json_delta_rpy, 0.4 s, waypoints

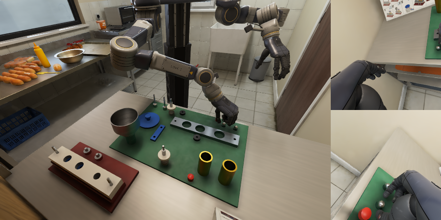R 495 14 852, 1 0 -100, 67 74 0, 15, tips 15 25 124, 15 68 125, 6 43 74, -10 40 66, -21 39 60. L 403 249 1012, 0 0 -100, -100 0 0, 96, tips 15 12 123, 21 -106 124, 4 -106 125, -13 -107 122, -28 -104 102. Base. Camera 898 -341 1321, -76 17 -63, 26 96 -6

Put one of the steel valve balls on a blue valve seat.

{"right": {"position": {"x": 1.0, "y": 0.0, "z": -5.1}, "rotation": {"roll": 0.0, "pitch": -0.1, "yaw": -0.1}, "grip": 0.12, "thumb": {"thumb_x": 0.0, "thumb_y": 4.0, "thumb_z": 0.0}, "index": {"index_x": 0.0, "index_y": -3.0, "index_z": 0.0}, "middle": {"middle_x": 0.0, "middle_y": 0.0, "middle_z": 0.1}, "little": {"little_x": 0.3, "little_y": 0.0, "little_z": 0.1}}, "left": {"position": {"x": -0.1, "y": 0.3, "z": 0.0}}}
